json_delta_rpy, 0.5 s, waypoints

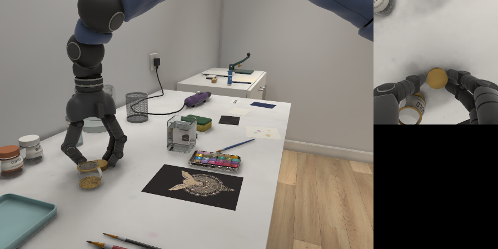R 452 -971 22, 0 0 -100, -89 45 0, 40, tips 0 -31 177, 15 32 178, -15 32 178. Camera 949 -542 338, -88 -34 -33, -37 93 2

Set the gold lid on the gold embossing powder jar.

{"arm": {"position": {"x": 0.4, "y": -0.2, "z": -0.8}, "rotation": {"roll": -0.1, "pitch": -0.3, "yaw": 0.0}, "grip": 0.15, "thumb": {"thumb_x": 0.0, "thumb_y": 6.5, "thumb_z": -1.9}, "index": {"index_x": 0.0, "index_y": -5.1, "index_z": -0.9}, "middle": {"middle_x": 0.0, "middle_y": -5.3, "middle_z": -0.9}}}
